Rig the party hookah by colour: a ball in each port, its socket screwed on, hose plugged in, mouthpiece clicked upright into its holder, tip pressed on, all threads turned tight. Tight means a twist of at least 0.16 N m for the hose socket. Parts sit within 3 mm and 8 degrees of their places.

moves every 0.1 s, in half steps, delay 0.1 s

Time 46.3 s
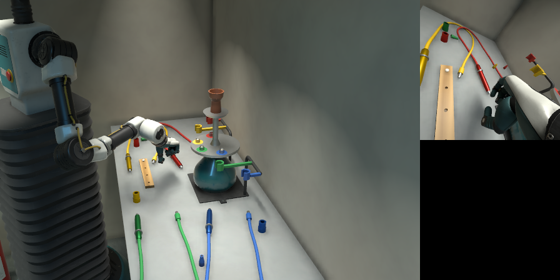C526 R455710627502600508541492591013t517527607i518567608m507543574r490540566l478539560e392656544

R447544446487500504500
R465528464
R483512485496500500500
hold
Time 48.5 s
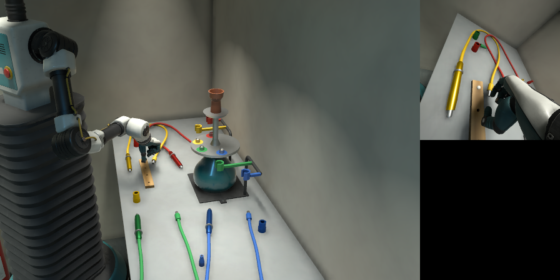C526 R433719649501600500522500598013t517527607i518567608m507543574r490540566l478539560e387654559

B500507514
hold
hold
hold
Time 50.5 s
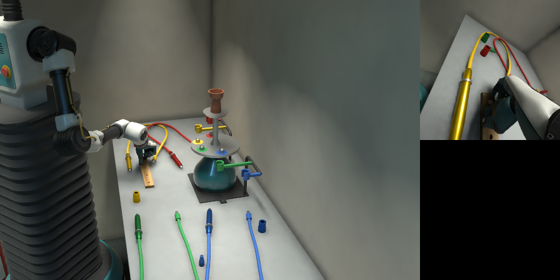C526 R428728657500600500518500598010t517529606i518565607m507543574r490540566l478539560e383658569

Ri500495500
Rt500501500i500495500
Rt500501500
Rt500502500i500496500
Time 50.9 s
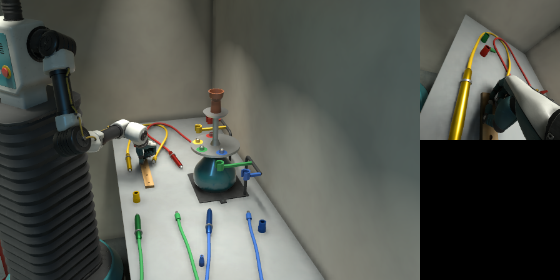C526 R428728657500600500518499598004t517533606i518559607m507543574r490540566l478539560e383658569

Rt500503500i500496501
Rt500502500i500496500
Rt500500499i500499499
Rt501503498i501498498m500500497r500500498l501501498
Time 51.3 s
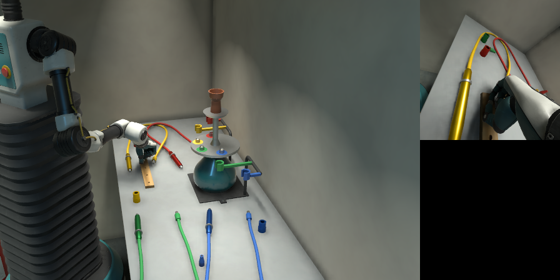C526 R428728657500600501518499598001t517534607i518557608m507543574r490540566l478539560e383658569

Rr500500497
Rt501504498i501497499m500500497l501500497
R499500502m500500497r500500497l500500497
Rt500503499m500500497r500500497
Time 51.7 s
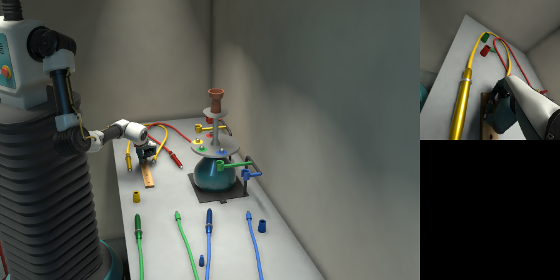C526 R428728657500600500518500598001t518535606i519557607m507544571r490540563l479539557e383658569

Rm500500497l500500498
Ri500497499m500500497r500500497l500501498
R499498502t500504499i500496499m500500497l500501498
R499484502t501507497i501493497m500500497r500501498l500501498
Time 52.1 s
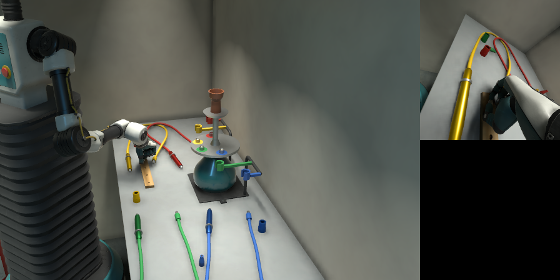C526 R428728657500600500518500598001t518535606i519557607m507544568r490540560l479540554e383658569

R501466503m500500497r500501498l500501498
R510442503496502498500t501505498i501495498l500501498
R524428501492504498500t500503499i500497499m500501498r499501498
R551430502483508494500m500501500r499501499
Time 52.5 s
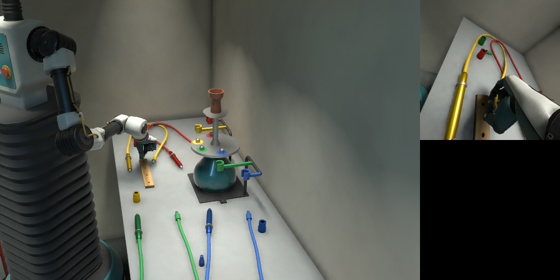C526 R430720657501600499519501598000t518535606i519556608m507544564r490541557l478541552e386656567

R578440502476512490500r500501500l501500500
R589442501475516487500
R588440496476520485500i501496498l501499501
R582434493477524484500m500500501r500500501
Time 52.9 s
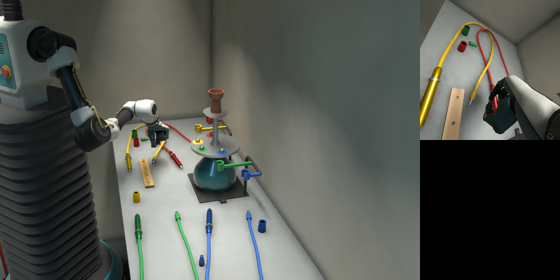C526 R446707656507598483529515595001t518535606i519556608m507545564r490542557l479542552e401651569

R579430491480524483500t501504498
R575426489482526482500t501505498i501495497m500500499r499501499l500501499
R573422486484528483500t500504498
R567420483485528481500t500505498
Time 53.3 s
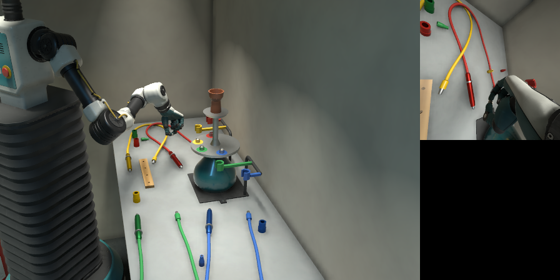C526 R463692653514594467548522585001t518535606i519556608m507545564r490542557l479541552e413647574

R564418481488528480500t500504498i500496498
R561416478490532479500t501505498i501495497r500500499
R561420473491534478500t501504498m500500499
R568438463492538476500t501503499i501496498m499500500r501500500
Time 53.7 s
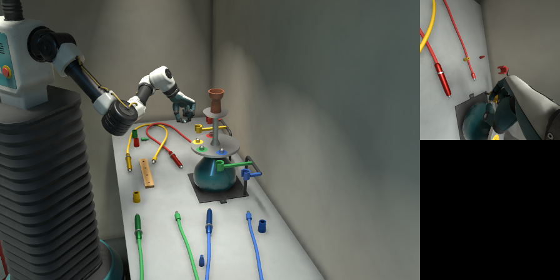C526 R478675647518588457569520570001t518535606i519556608m507545564r490543556l478542551e423639577

R578462454493540474500t500504499r500500501
R585492445494540472500t500505498i500495497
R579516442495536475500t500506497r499500500
R565526444493530478500t501507497i501493497m501500500
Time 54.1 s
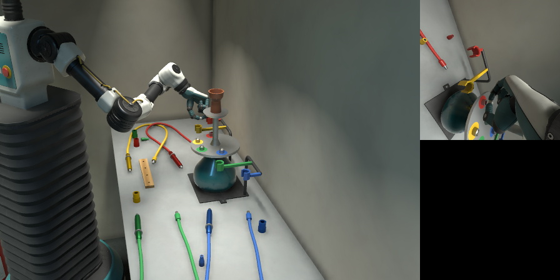C526 R495670637520583448588508546001t518535607i519556608m506545563r490543557l478542551e427638580

R550524451494522481500i502493496r500501499
R525514473495512488500t501507497i502492496
R507506490t501506497i501493496m500500499
Rt500505498i500494496
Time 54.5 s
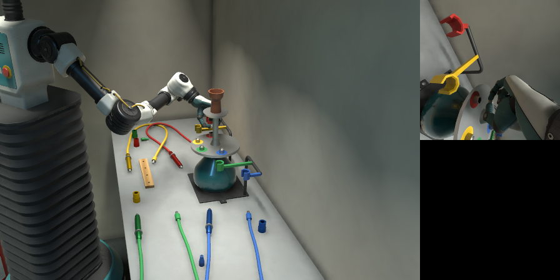C526 R504674628520579442594500533000t518535606i520556608m507545563r490543556l478542551e425641582

Rt501502499i500497498
Rm500500501r500499500
Rm500500502r500499501l500499501
Rt500503499
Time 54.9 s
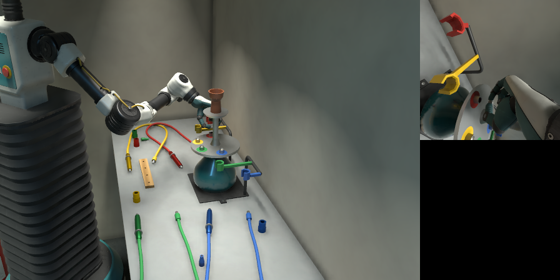C526 R504674628520579442594500533001t518534606i519556608m507545563r490543556l478542551e424642583

R497496501
hold
R497496501
hold
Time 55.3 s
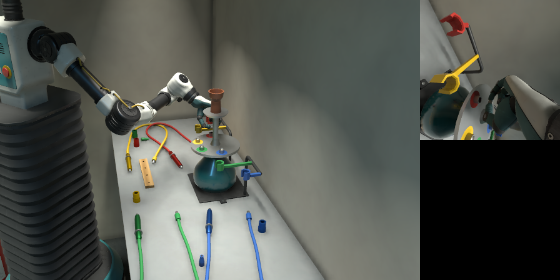C526 R504674628520579442594500534001t518534607i519556608m507545564r490542557l478541552e424641582

hold
R498510504
R499520506
R499524506
R498518504
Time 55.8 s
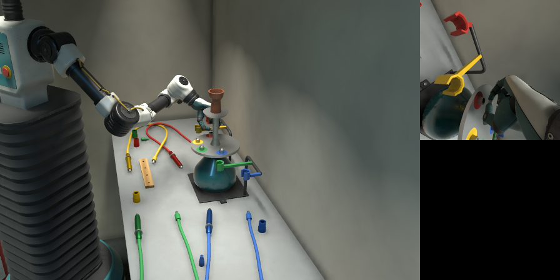C526 R504677629520579442594500533001t518534607i519556608m507545564r490542557l478541552e423644584

R497510501
R497502501
Rt500504498i500496497
Rt501505498i501495497
